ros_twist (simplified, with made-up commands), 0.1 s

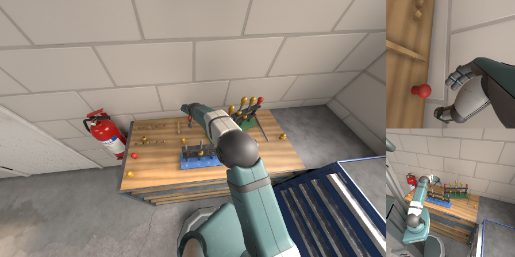R 322 717 118, 51 16 -84, -28 96 1, 48, tips 15 15 124, 24 78 125, 6 79 126. Base. Head 53 54. Camera -17 232 763, 35 47 -81, 80 -60 0

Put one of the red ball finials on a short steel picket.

twist: {linear: {x: 0.014, y: 0.045, z: -0.069}, angular: {x: -0.03, y: -0.09, z: 0.08}}
gripper: {position: 0.048}
thumb: {thumb_x: 0.000, thumb_y: 0.000, thumb_z: 0.000}
index: {index_x: 0.000, index_y: 0.000, index_z: 0.000}
middle: {middle_x: 0.000, middle_y: 0.000, middle_z: 0.000}
cmd_vel: {linear: {x: 0.000, y: 0.000}, angular: {z: 0.00}}
head: {pan: 0.00, tilt: 0.00}
